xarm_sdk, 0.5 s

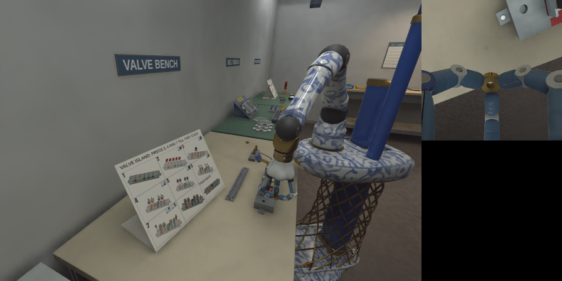R 459 313 123, 1 1 -100, -100 -7 -1, 19, tips 0 -18 132, 15 8 132, -14 9 132. Base. Camera 758 841 565, -12 -92 -38, -99 12 1
arm.set_servo_cartesian([459.2, 312.6, 122.7, -179.4, 0.4, -85.9])
arm.set_gripper_position(111)
arm.move_thumb(0.0, -18.3, 132.3)
arm.move_index(14.8, 8.0, 131.9)
arm.move_middle(-14.3, 8.5, 131.9)
base.move(0.0, 0.0, 0.0)

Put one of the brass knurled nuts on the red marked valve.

arm.set_servo_cartesian([440.2, 195.3, 114.3, -180.0, 0.0, -82.3])
arm.set_gripper_position(21)
arm.move_thumb(0.0, -13.6, 129.4)
arm.move_index(8.1, 4.4, 127.8)
arm.move_middle(-8.8, 5.3, 128.0)
base.move(0.0, -0.1, 0.0)
